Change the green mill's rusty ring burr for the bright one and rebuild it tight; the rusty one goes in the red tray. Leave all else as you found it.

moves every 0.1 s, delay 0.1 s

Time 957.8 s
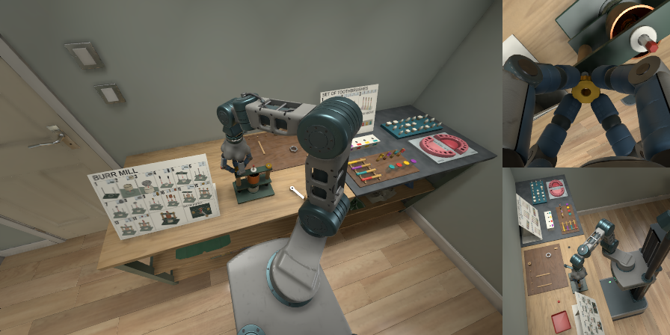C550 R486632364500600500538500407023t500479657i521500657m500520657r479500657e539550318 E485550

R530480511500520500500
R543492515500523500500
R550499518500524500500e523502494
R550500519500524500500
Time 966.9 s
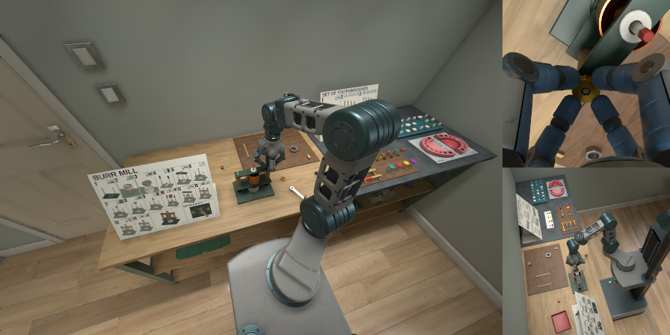C550 R519640373500600500468500595023t500479654i520500655m500520654r479500655e550548314 E485550

R500501500500439500500
R500501500500439500500
R500501500500439500500
R500501500500439500500
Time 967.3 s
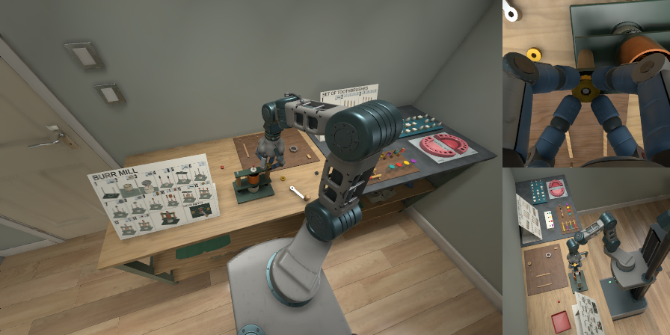C550 R519640373500600500406500534023t500479654i520500655m500520655r479500655e551549314 E485550

R500501500500439500500t500504499
R500501500500439499500
R500501500500439500500
R500501500500439500500
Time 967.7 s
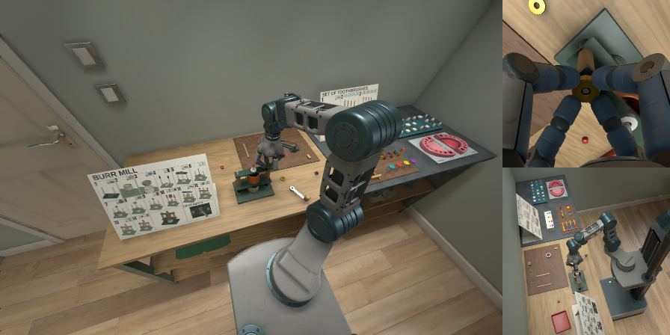C550 R519640373500600500415500448023t500479655i520500655m500520655r479500655e552549315 E485550

R500501500501438500500
R500501500501438500500
R500501501500443500500
R500501501500464500500
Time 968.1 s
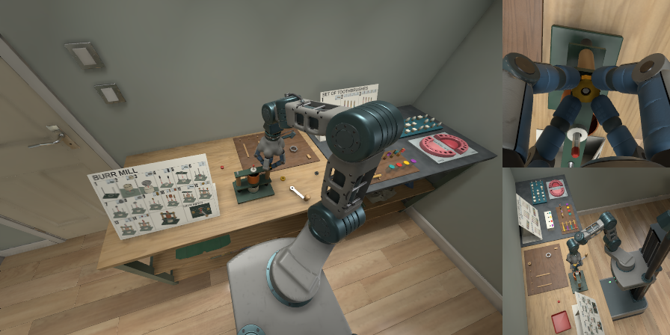C550 R519640373500600500476500403023t500479655i520500655m500520655r479500655e552549314 E485550

hold
R500501500500498500500
hold
hold
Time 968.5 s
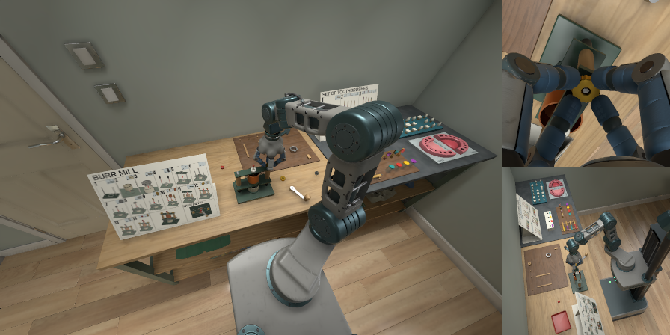C550 R519640373500600500498500400023t500479655i520500655m500520655r479500655e552549314 E485550

R500501500500502500500t500503499i491500496m500492496r509500496
R500501500500503500500t500501500i497500499m500497499r503500499
R500501500500504500500t500499500i501500500m500501500r499500500
R500501500500509500500t500497500i503500500m500503500r497500500
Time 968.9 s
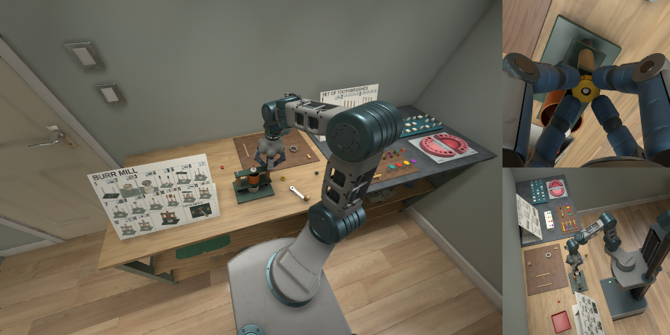C550 R519640373500600500495500400025t500478655i522500655m500521655r478500655e552549314 E485550

R500501500500528500500
R500501501500549500500
R500500501500559500500
R500500500500561500500t500498501i503500501m500503501r497500501e501501501
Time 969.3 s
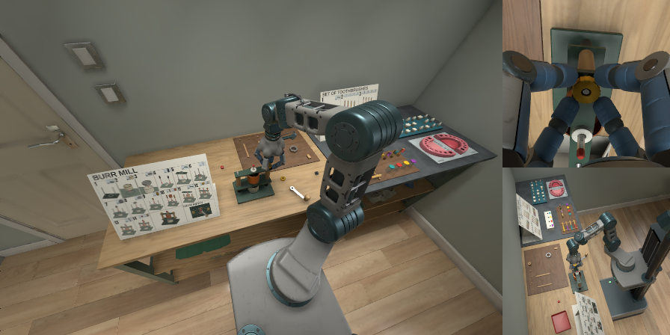C550 R519640373500600500440500420029t500476655i524500655m500524655r476500655e551549314 E485550

R500500500500561500500t500497501m500503501
R500500500500561500500t500496501i504500501m500504501r496500501
R499500500500561500500t500497501i504500501m500504501r496500501
R500500500499561500500t500497501i504500501m500503501r497500501
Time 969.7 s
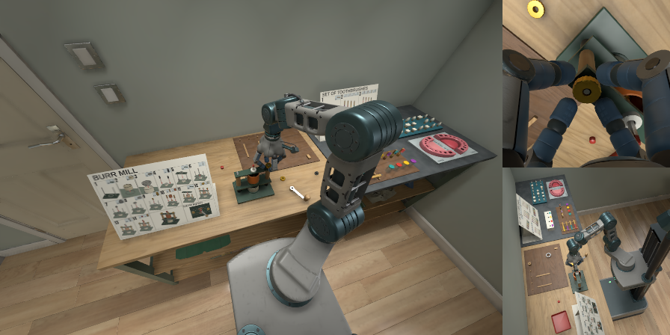C550 R519641373500600501400500497037t500472656i528500656m500528656r472500656e551549314 E485550

R501499500499561500500t500498501i503500501m500503501r498500501
R500500500500561500500m500502501
R499500500500561500500r499500501
R500500500500561500500
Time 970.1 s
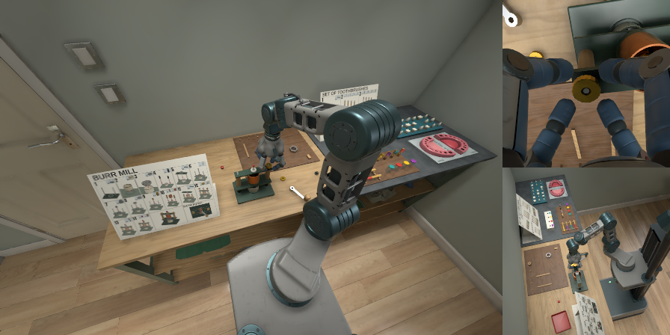C550 R519640373500600500435500576041t500470657i530500657m500530657r470500657e550548314 E485550

R500500500500561500500e501500500
R500500500500561500500
R501500499500561500500
R500500500500561500500
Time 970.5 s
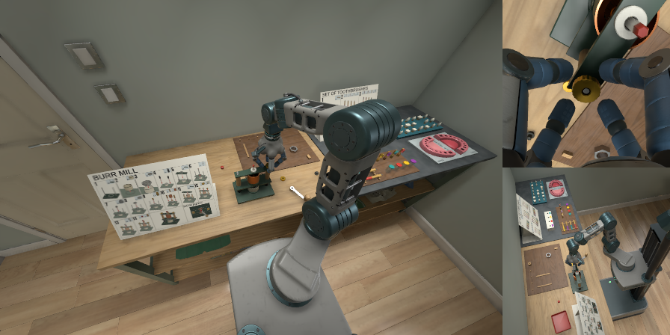C550 R519640373500600500519500598042t500470657i530500657m500530657r470500658e550548314 E485550

R499500500500561500500
R500500500500561501500
R500500500500561500500
R500500500500561500500
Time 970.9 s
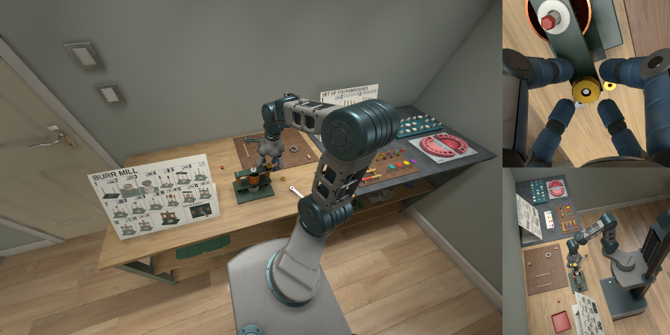C550 R519641373500600500589500547042t500470657i530500657m500530657r470500658e548548314 E485550

R500500500500561500500e499500499
R501500500500561500500
R501499500500561500500
R499500500500556500500
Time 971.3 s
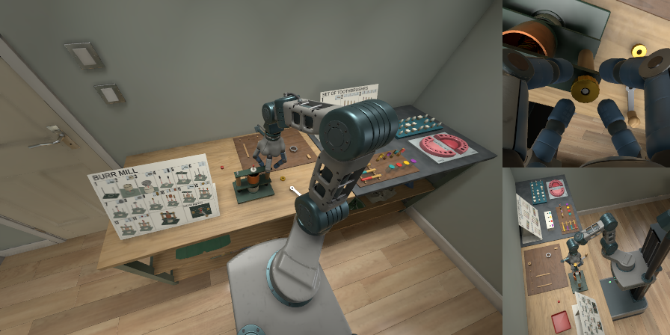C550 R519640373500600500596500470042t500470657i530500657m500530657r470500658e547548313 E485550

R499500500500536500500
hold
R500500500500502500500
R500500500
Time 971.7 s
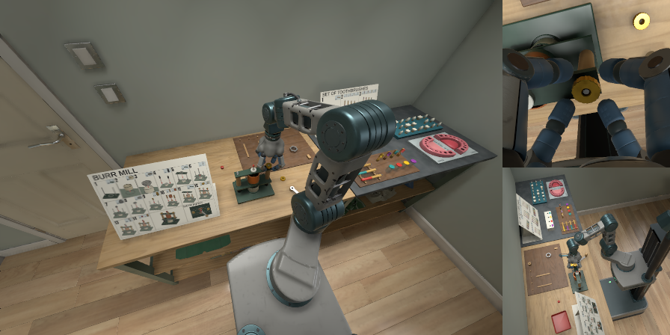C550 R519641373500600500574500433042t500470657i530500657m500530657r470500658e546547312 E485550

Rt500505500i495500500m500495500r506500499
R500500500500499500500t500511500i489500500m500489500r512500499
R500500500500498500500t500512500i489500500m500489500r512500500
R500500500500496500500t500502500i498500500m500498500r502500500
R500500500500492500500t500503498i495500497m500495497r505500497
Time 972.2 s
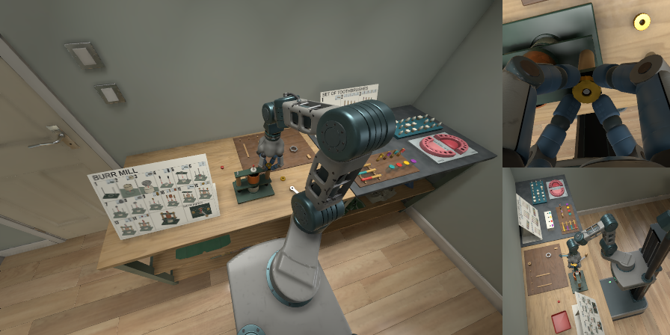C550 R519640373500600500576500435025t500478658i522500658m500523658r478500658e546547313 E485550

R500500500500473500500t500507495i488500493m500488493r512500493
R500500500500452500500t500511494i483500491m500483491r517500491
R500499500500441500500i485500493
R500499500501439500500m500485493
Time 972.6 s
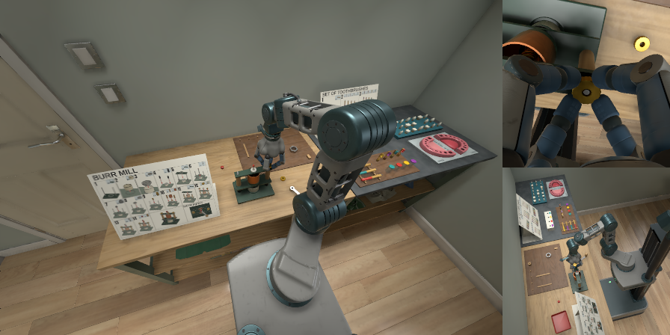C550 R519641373500600500599500489022t500480656i521500656m500521656r479500656e547548313 E485550

R500498500501438500500t500509496
R500498500500438500500e507501502
R500499501500439500500
R500499501500439501500
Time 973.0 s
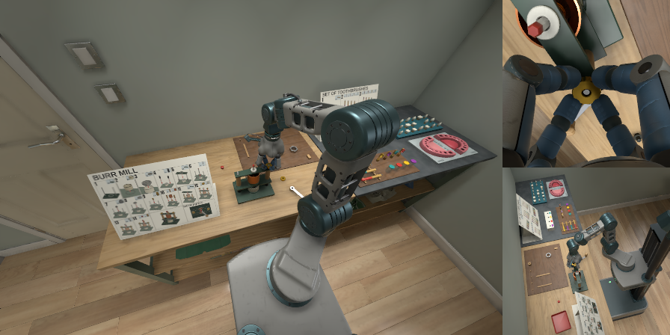C550 R519641373500600500571500571022t500479656i521500656m500521656r479500656e549548314 E485550

R500499500500439500500
R500499500500439500500
R500499500500439500500
R500499500500439500500
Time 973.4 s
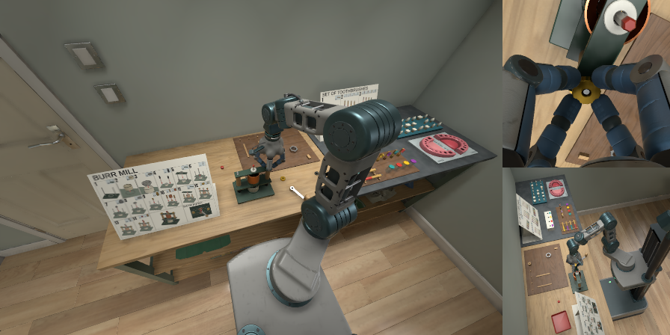C550 R519641373500600500489500599022t500480656i521500656m500521656r479500656e550548314 E485550

R500499500500439500500
R500499500500439500500
R500499500500439500500
R500499500500439500500
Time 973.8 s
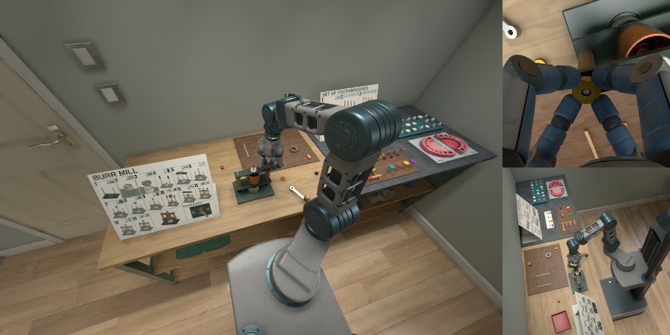C550 R519641373500600500416500554022t500480656i521500656m500521656r480500656e551549314 E485550

R500499500500439500500
R500499500500439500500
R500499500501439500500
R500499500501439500500
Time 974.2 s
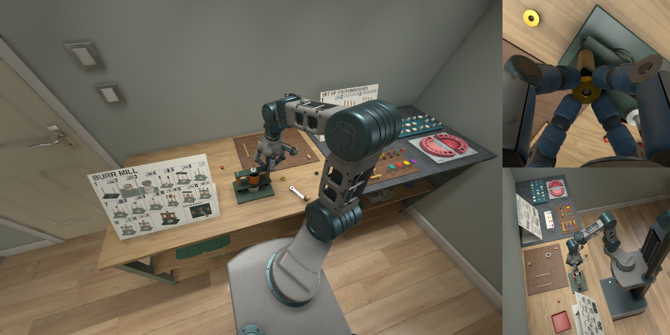C550 R519641373500600500405500468022t500480656i521500656m500521656r480500656e551549314 E485550

R500499500500439500500
R500499500500439500500
R500499500501439500500
R500499500501443500500
